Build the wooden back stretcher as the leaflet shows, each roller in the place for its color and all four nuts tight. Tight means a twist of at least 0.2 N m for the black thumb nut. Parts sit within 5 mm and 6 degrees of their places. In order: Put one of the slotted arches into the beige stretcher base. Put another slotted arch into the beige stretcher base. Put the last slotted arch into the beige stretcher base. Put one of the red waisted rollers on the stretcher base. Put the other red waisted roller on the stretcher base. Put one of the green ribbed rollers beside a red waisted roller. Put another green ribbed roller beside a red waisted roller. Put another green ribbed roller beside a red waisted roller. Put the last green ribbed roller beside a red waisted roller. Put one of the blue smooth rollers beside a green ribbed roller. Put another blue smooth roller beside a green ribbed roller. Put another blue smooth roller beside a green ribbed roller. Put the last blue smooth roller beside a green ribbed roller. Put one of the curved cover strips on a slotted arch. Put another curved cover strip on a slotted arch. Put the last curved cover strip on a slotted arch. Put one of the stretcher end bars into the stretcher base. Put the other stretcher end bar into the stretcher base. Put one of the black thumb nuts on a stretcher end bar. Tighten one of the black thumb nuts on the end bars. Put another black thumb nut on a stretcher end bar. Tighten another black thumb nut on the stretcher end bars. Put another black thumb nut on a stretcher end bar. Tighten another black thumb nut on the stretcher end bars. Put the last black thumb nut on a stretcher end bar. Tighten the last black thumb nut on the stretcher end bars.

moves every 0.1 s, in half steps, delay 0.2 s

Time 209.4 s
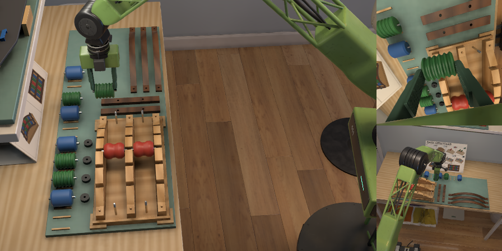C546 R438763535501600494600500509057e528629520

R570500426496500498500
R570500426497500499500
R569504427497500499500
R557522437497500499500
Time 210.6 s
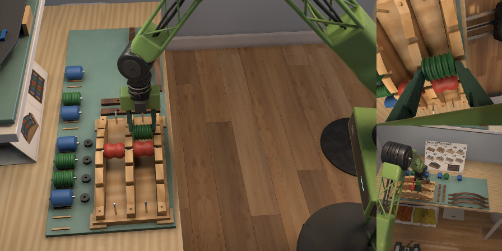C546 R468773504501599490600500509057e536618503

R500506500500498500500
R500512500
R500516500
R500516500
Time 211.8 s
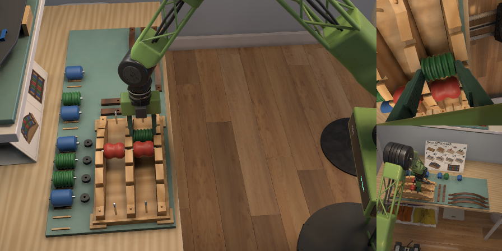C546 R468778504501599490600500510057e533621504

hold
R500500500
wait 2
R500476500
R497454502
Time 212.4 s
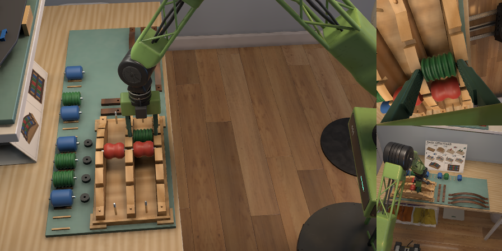C546 R468779504501599490600500510066e533621504

R477444520
R452452540503500501500
R435472557
R426490562503500501500
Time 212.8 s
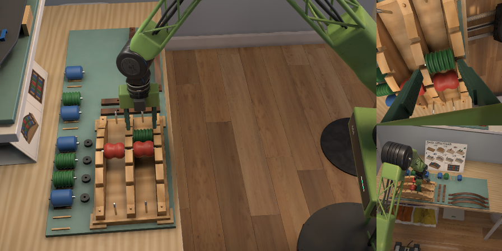C546 R465770505500599490600501510066e537617504

R421500566503500501500
R423500565503500501500
R421500566504500499500
R421502566506500501500
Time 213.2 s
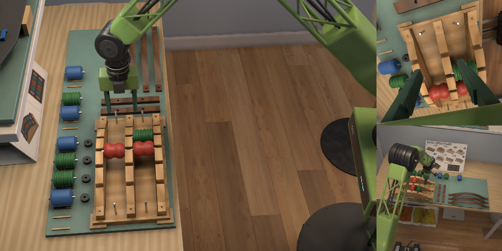C546 R448766521501600492600500510066e530626513

R421502566
R423502565504500502500
R423504565
R423504565504502502500
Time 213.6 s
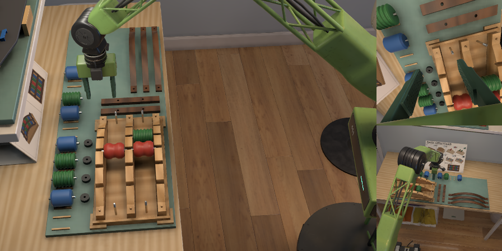C546 R430766536501600495600500510066e521638520

R424514566506502501500
R425524561
R432542556504500502500
R445554547
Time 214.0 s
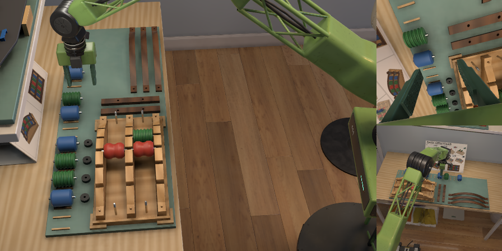C546 R415768548501600498600499509066e514650526

R464560529
R483556514503500501500
R493534505
hold
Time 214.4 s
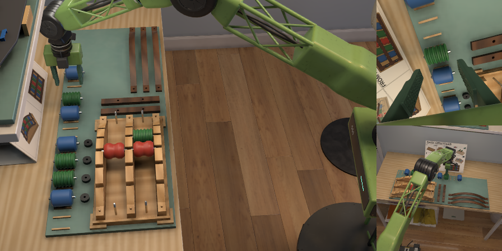C546 R403779558501600499600500509066e505668532

hold
hold
R499526498500500500506
R499548498
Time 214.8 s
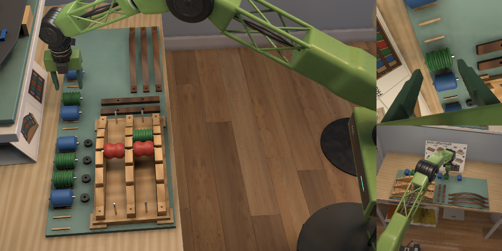C546 R403783559500600500600500509066e504671532

R500550500500502500500
R502532499
R500516500
R500506500
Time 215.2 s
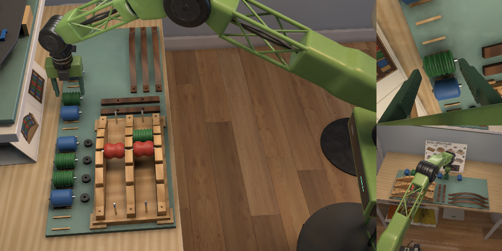C546 R402791559501600500600499509072e502676532

hold
hold
R500502500500500500475
hold
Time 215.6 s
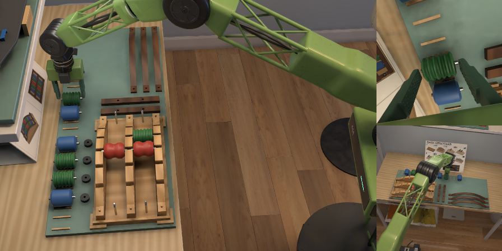C546 R403793559500600500600500508072e502676532

hold
hold
hold
hold
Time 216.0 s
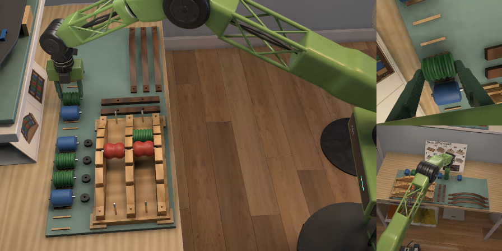C546 R403793559500600500600500508058e502677532

hold
hold
R500476500
R502450499
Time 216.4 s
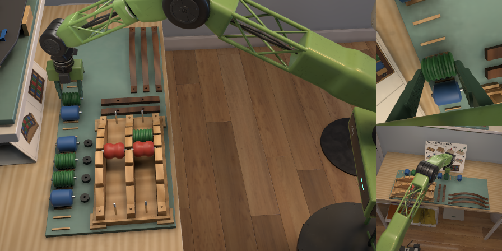C546 R403793559500600500600500508057e502677532

R506424491498500501500
R514416481497500499500
R528416464497500499500
R539430447497500499500
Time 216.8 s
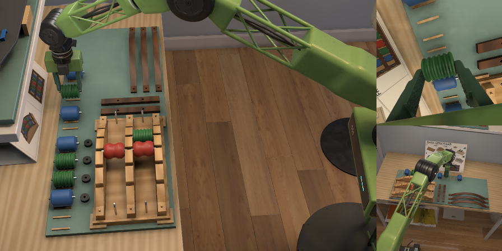C546 R403781558500600500600500508057e504670532

R548446436496498498500
R555462431496498498500
R559474426494500499500
R560480421
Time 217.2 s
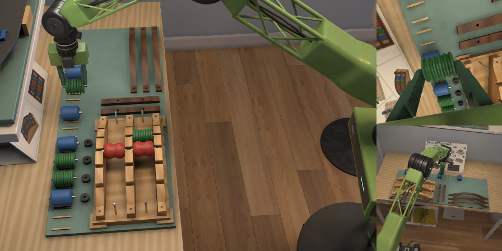C546 R414766543500600497600500509057e514649523

R561488422496500498500
R561494422496500498500
R561496422494500499500
R561498422
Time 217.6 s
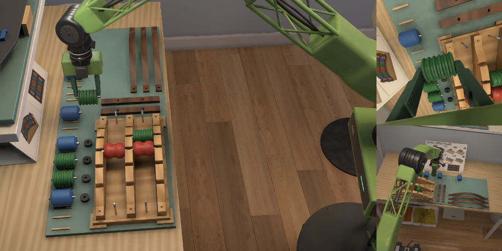C546 R428763526500600494600500509057e522635514

R561500422497500499500
R559504423496500498500
R550522435496500498500
R535540452
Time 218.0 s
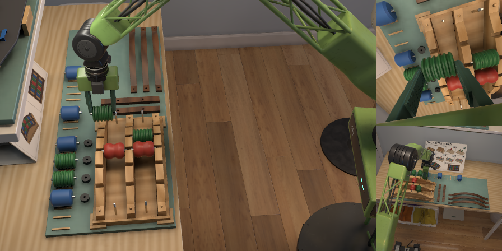C546 R440763511500600492600500509057e527627507

R519548475
R507540493
R500522500
R500506500
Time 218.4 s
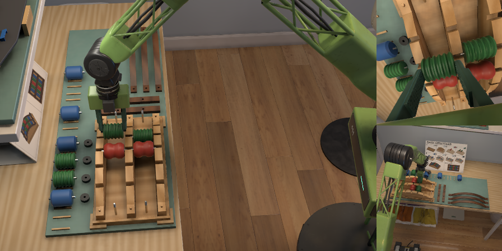C546 R446772502501600491600500509057e528626501

hold
hold
R500506500
R501512502
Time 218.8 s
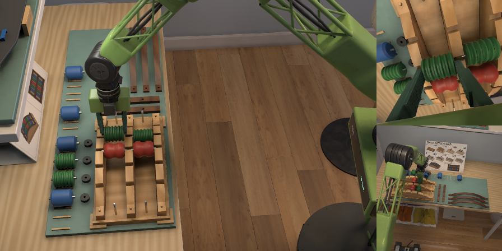C546 R446773502501600490600500509057e527628502

R501516502
R500516500
R500516500
R500516500
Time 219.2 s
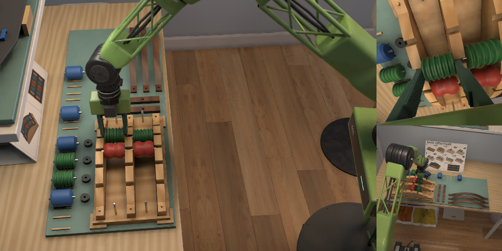C546 R447776502501600490600500509057e526629502

hold
hold
hold
R500500500500500500510
R500500500500500500509
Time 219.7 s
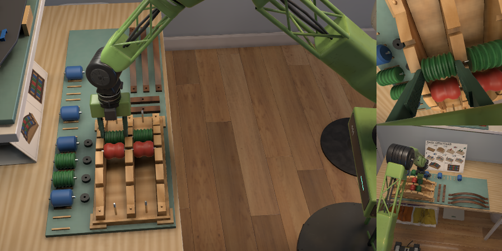C546 R447779502501600491600500509057e524631502

hold
hold
hold
hold
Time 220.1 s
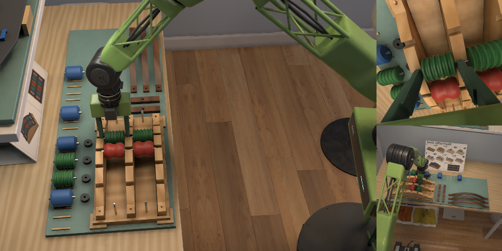C546 R447779502501600490600500509066e524631502

R500478500
R494456499
R469452490
R437466482503500501500
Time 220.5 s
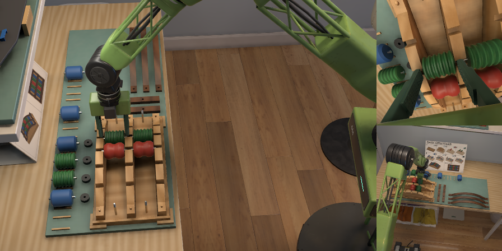C546 R446775502501600490600500509066e525630502

R418484476507500500500
R412496473507500500500
R409510473506500501500
R410520474506500501500
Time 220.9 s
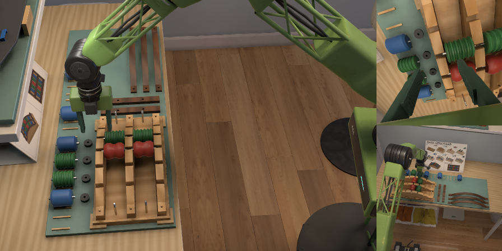C546 R429769497501600494600499509066e520635497

R420534475507500503500
R430548480507498503500
R456552489
R478552496501500502500
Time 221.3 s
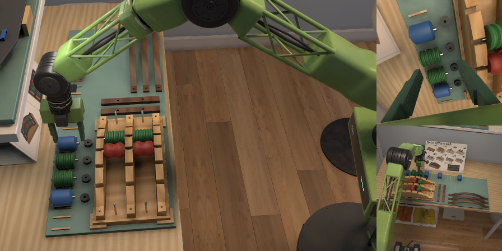C546 R412776492501600499600499509066e509651492

R493530497
R499510498501500502500
hold
R500500500
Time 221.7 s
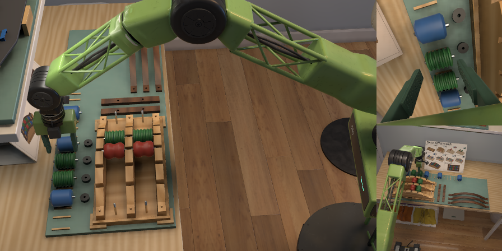C546 R409783491500600500600500509066e506657491

R500506500500500500506
R500524500
R500546500500502500500
R500548500
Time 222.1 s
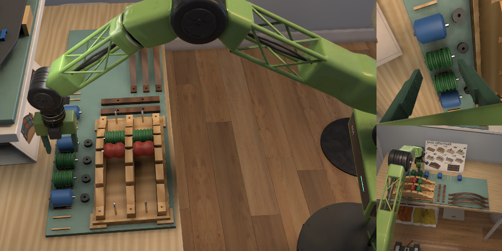C546 R409784491500600500600500509072e506657491

R502534499
R500516500
R500506500
hold
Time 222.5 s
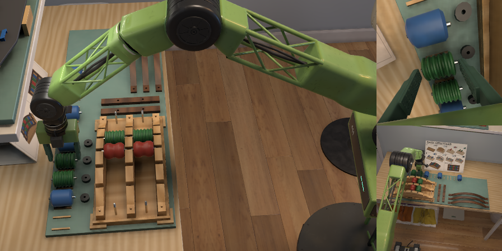C546 R409793491500600500600500508072e503662491

hold
R500500500500500500475
hold
hold
